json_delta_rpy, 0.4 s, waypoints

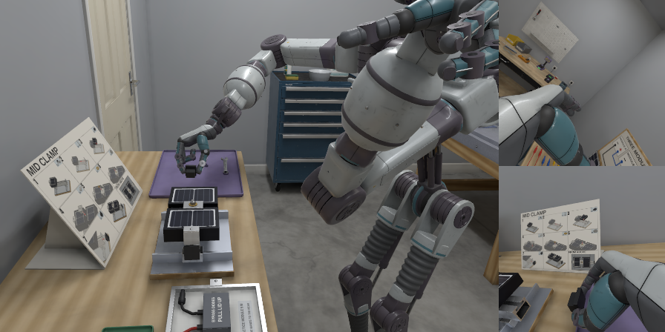R 668 -294 98, 23 61 -76, 94 -35 0, 17, tips 21 31 153, 24 81 155, 9 55 79. L 637 526 579, 97 7 -24, 7 -100 -1, 119, tips 21 14 152, 30 -130 154, 6 -130 154. Base. Camera 941 859 612, -36 -85 -39, -93 38 3

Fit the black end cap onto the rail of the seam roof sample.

{"right": {"position": {"x": 9.2, "y": 94.8, "z": -19.5}, "rotation": {"roll": 3.0, "pitch": -1.3, "yaw": 1.9}, "grip": 0.01, "thumb": {"thumb_x": 2.9, "thumb_y": 23.3, "thumb_z": -6.1}, "index": {"index_x": 3.1, "index_y": -22.1, "index_z": -7.1}, "middle": {"middle_x": 0.0, "middle_y": -0.8, "middle_z": 0.3}}, "left": {"position": {"x": 0.1, "y": 0.1, "z": 0.4}, "thumb": {"thumb_x": -0.1, "thumb_y": -0.1, "thumb_z": 0.0}, "index": {"index_x": 0.0, "index_y": 0.1, "index_z": 0.0}, "middle": {"middle_x": 0.0, "middle_y": 0.1, "middle_z": 0.0}}, "base": {"forward": 0.1, "left": -0.1, "turn_left": 0.0}}
